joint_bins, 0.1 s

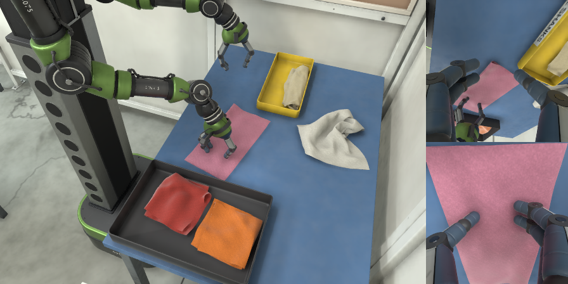R joints -37 0 71 -38 -47 -115, 429 -18 18, 0 0 -100, -99 13 0, 48, tips 0 -34 145, 12 32 146, -12 32 146. L joints 13 -25 115 -3 -46 -165, 381 276 152, 11 -11 -99, 91 42 5, 49, tips 0 33 145, 12 -32 146, -12 -33 146. Torso joints 823. Base. Camera 687 -691 892, -25 61 -75, 93 38 0

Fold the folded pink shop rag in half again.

125 128 128 125 121 138 100 128 128 128 128 128 128 128 128 128 128 128 128 128 128 128 99 128 128 128 128 128 128 128 128 128 128 128 128 128
